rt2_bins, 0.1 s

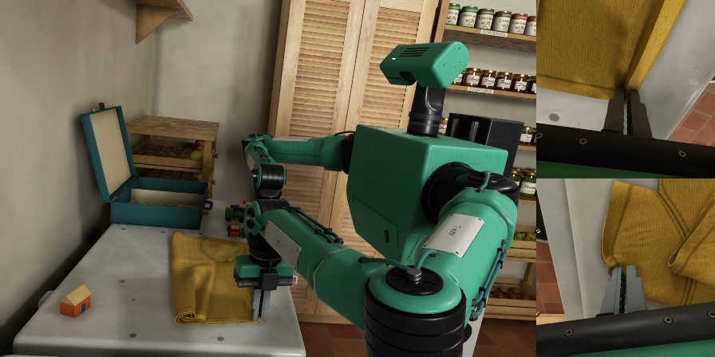R 363 -192 14, 0 0 -100, 100 4 0, 4. L 447 136 14, 0 0 -100, -100 -4 0, 5. Base. Camera 653 824 473, -26 -94 -24, -96 24 11

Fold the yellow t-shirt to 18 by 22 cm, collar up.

0 129 128 128 128 128 127 255 129 128 128 128 128 128 239 128 128 128
